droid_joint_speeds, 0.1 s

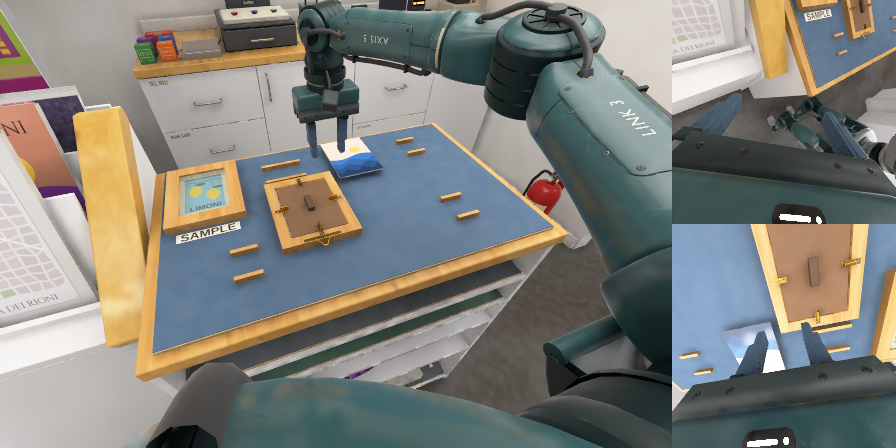R joints 101 22 -105 55 -76 87 -148, 607 -192 114, 0 -1 -100, 0 100 -1, 47. L joints 11 71 18 104 108 -101 -11, 386 389 184, 21 -55 -81, -57 -74 36, 110. Torso joints 410. Base. Head -20 46. Camera 105 -27 439, 65 -24 -72, -34 -94 0

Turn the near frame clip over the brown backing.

[0.22, 0.49, 0.06, 0.13, 0.03, 0.29, -0.33, 0.28, 0.01, 0.00, -0.01, -0.01, 0.00, 0.00, -0.01, 0.00, 0.000, 0.000, 0.000, 0.00, 0.00, 0.00]
